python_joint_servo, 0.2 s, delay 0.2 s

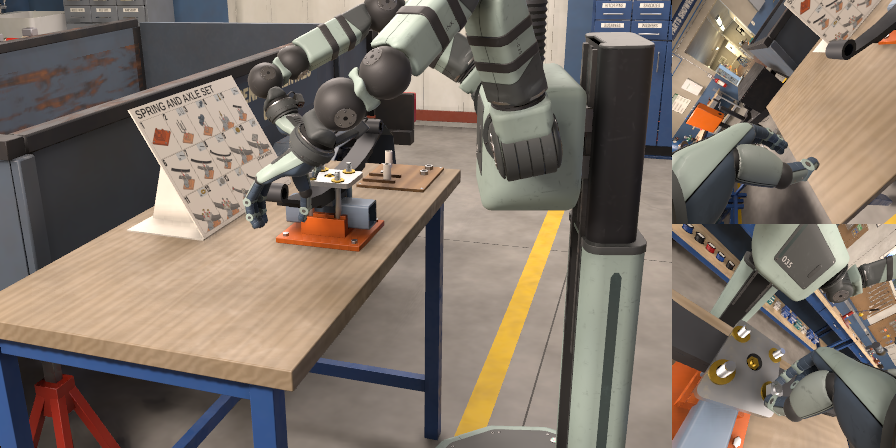R joints 130 11 30 81 -12 -78 -112, 458 -62 942, -3 2 -100, -79 62 4, 7, tips 12 25 105, 13 51 105, 5 36 61, -8 34 54. L joints 168 10 -44 117 -36 -22 -37, 433 381 998, 0 -1 -100, -97 25 0, 40, tips 37 -22 103, 17 -75 105, 6 -75 107, -11 -74 102. Torso joints 634. Base. Camera 232 1479 1388, 11 -93 -34, -99 -10 -3
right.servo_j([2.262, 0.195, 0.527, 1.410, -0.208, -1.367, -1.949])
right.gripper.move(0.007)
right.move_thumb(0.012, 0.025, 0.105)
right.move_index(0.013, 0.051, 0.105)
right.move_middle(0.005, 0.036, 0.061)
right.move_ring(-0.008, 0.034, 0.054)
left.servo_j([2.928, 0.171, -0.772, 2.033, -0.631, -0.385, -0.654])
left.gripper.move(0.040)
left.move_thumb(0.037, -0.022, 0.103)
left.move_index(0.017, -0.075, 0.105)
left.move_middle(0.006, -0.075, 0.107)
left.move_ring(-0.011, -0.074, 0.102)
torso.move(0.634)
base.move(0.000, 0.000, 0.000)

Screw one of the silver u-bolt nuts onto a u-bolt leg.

right.servo_j([2.405, 0.467, 0.612, 1.810, 0.059, -0.723, -1.475])
right.gripper.move(0.000)
right.move_thumb(0.015, 0.045, 0.098)
right.move_index(0.016, 0.035, 0.099)
right.move_middle(0.005, 0.036, 0.057)
right.move_ring(-0.008, 0.034, 0.051)
left.servo_j([2.926, 0.172, -0.772, 2.034, -0.631, -0.383, -0.655])
left.move_index(0.016, -0.074, 0.105)
left.move_middle(0.006, -0.074, 0.107)
left.move_ring(-0.011, -0.075, 0.103)
